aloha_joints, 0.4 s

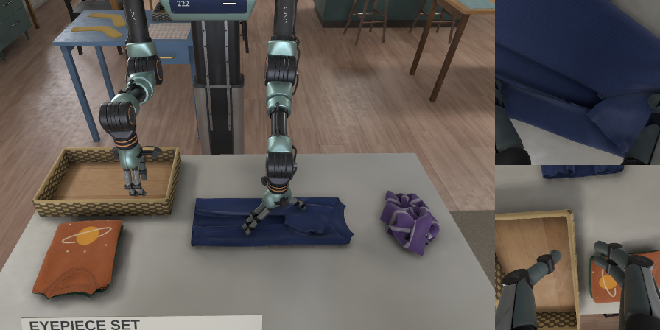R joints 15 -5 87 -2 -102 1, 500 -194 152, 0 5 -100, 100 0 0, 47, tips 0 -33 146, 12 32 147, -12 32 146. L joints 24 -4 47 -4 -72 -62, 521 202 8, 0 0 -100, -43 90 0, 126, tips 0 101 126, 12 -102 129, -12 -102 129. Torso joints 901. Base. Camera 1240 109 872, -75 1 -66, 1 100 0
[0.427, -0.065, 0.821, -0.063, -1.249, -1.084, 1.00, 0.000, 0.101, 0.126, 0.012, -0.102, 0.129, -0.012, -0.102, 0.129, 0.263, -0.086, 1.519, -0.032, -1.780, 0.013, 0.37, 0.000, -0.033, 0.146, 0.012, 0.032, 0.147, -0.012, 0.032, 0.146, 0.901, 0.000, 0.000, 0.000]

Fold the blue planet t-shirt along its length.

[0.438, -0.064, 0.788, -0.062, -1.227, -1.082, 1.00, 0.000, 0.102, 0.125, 0.012, -0.102, 0.129, -0.012, -0.103, 0.129, 0.264, -0.086, 1.519, -0.032, -1.780, 0.013, 0.38, 0.000, -0.033, 0.146, 0.012, 0.032, 0.147, -0.012, 0.031, 0.146, 0.901, 0.000, 0.000, 0.000]
